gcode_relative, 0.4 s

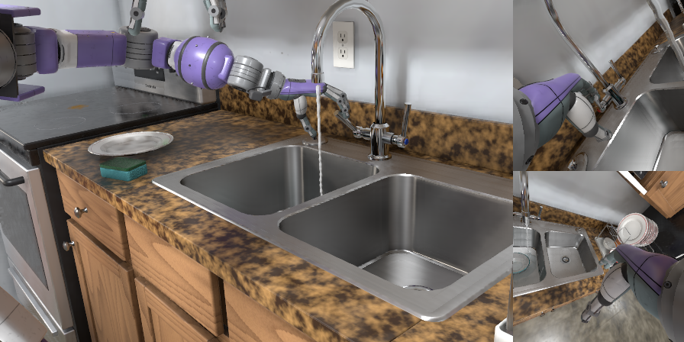R 488 -78 1230, 0 0 -100, 100 0 0, 96, tips 15 -12 123, 21 106 124, 4 106 125, -13 107 122. L 689 397 967, 46 11 -88, -88 -10 -47, 70, tips 15 -4 124, 21 -89 125, 4 -89 125, -13 -90 122. Camera 687 -782 1261, -14 94 -32, 99 12 -7

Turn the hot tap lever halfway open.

T2 G91 G1 X0.0 Y0.0 Z0.0 A0.0 B0.0 C0.0 S69.2
